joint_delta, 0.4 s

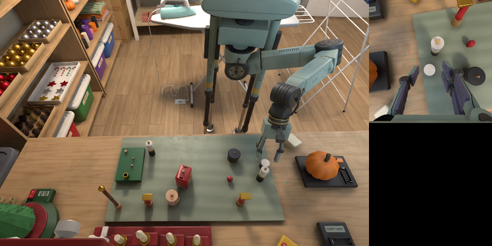R joints -92 107 74 126 82 75 -41, 648 161 948, 39 2 -92, 5 -100 0, 53. Torso joints 614. Camera 1089 -25 1651, -59 -18 -78, -23 97 -4

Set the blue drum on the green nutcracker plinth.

R501494514504511493500500
